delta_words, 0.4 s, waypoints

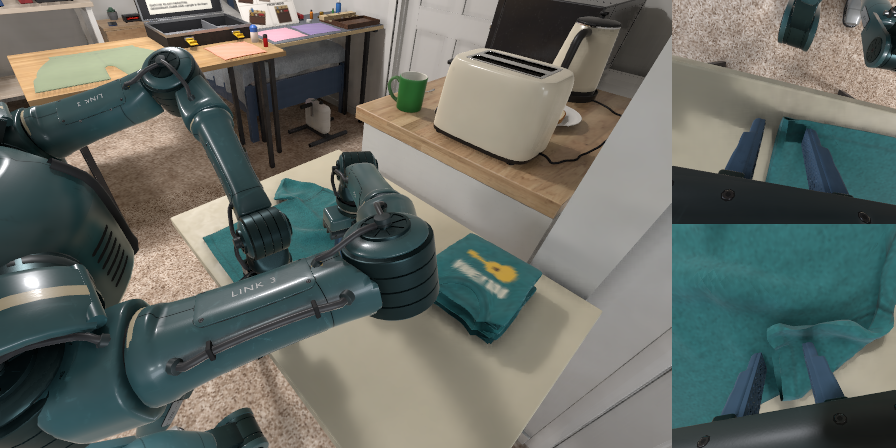R 47 534 509, 0 100 0, 92 0 39, 38. L -89 535 342, 0 100 0, -66 0 76, 38. Base. Camera 553, 2 67 74, 100 -3 0

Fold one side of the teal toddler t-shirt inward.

R down 3 L down 3 B500500500
